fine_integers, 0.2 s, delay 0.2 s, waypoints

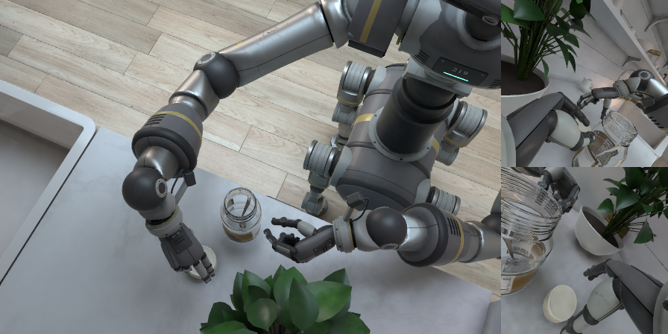R 687 -325 993, 0 0 -100, 50 87 0, 81, tips 12 -9 104, 20 87 105, 6 88 106, -8 34 55, -18 33 50. L 590 -204 1048, -15 -93 -35, -98 17 -3, 4, tips 12 -27 105, 13 -51 105, 5 -37 62, -8 -34 55, -18 -33 50. Camera 826 -140 1935, -34 -16 -93, -41 91 0
68656,-32475,99271,-8151,-30335,40,8060,1248,-905,10370,1953,8717,10499,552,8788,10569,-795,3357,5507,-1805,3280,4961,59014,-20426,104816,13022,-15795,9379,396,1229,-2743,10452,1311,-5112,10508,491,-3685,6235,-848,-3386,5546,-1821,-3302,5032

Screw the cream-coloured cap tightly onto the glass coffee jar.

68528,-31967,97381,-8155,-30350,22,8060,1249,-911,10390,1950,8729,10498,549,8801,10568,-801,3393,5534,-1792,3223,4956,58963,-19906,102612,13303,-15456,9430,417,1229,-2782,10417,1252,-5144,10504,485,-3667,6254,-849,-3386,5557,-1803,-3303,5038
